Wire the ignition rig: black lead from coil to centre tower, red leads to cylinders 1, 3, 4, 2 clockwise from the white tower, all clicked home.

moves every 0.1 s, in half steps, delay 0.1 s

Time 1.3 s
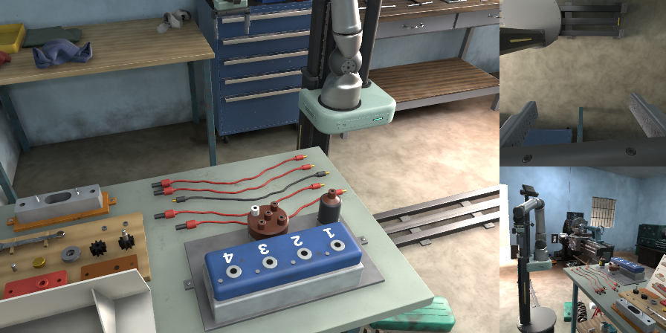C538 R481638624500600502408501461110e566558600

hold
B500498500
B500491500
B500482500
B500473500
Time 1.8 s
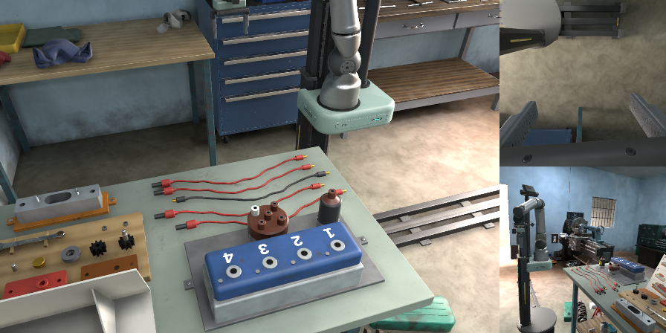C538 R479637623500600502408500461110e565558600

B500466500
B500458499
B499452499
B499446500
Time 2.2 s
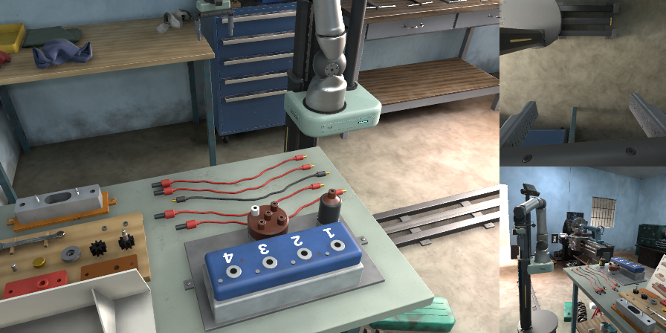C538 R463637618500600502408500461110e551558595

B500441500
B500437499
B500433499
B500432499
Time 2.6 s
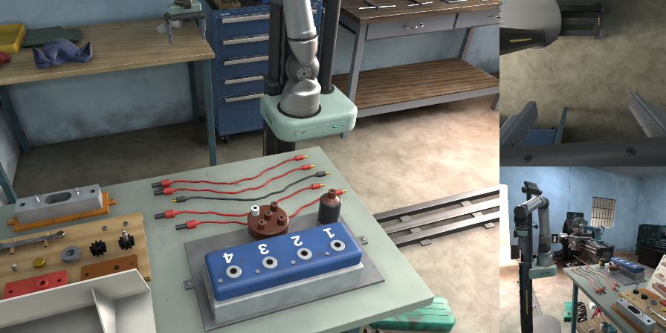C538 R438637610500600502408500461110e526558588

B500431500
B500432500
B500433499
B500436499
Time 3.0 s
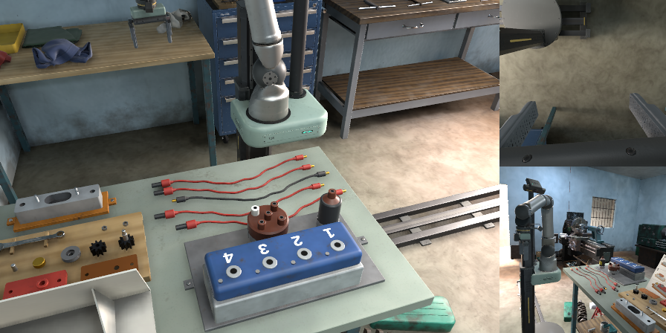C538 R408638601500600502408501462110e497558578

B500440499
B500444500
B500450500
B500456500
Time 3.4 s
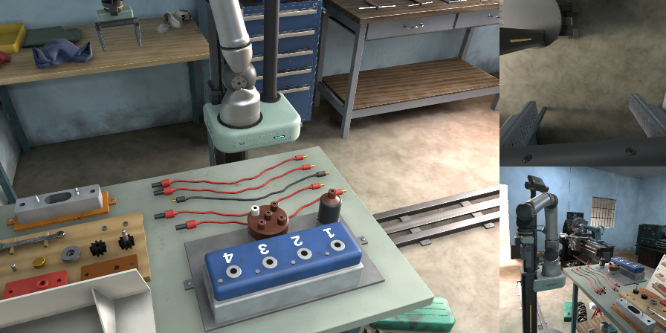C538 R383638593500600502408501462110e471558570

B500464499
B500471499
B500479500
B500488500
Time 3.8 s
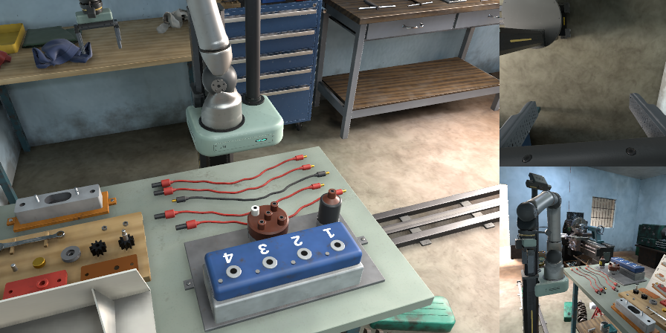C538 R369638589500600502408501462110e455558565

hold
hold
hold
hold
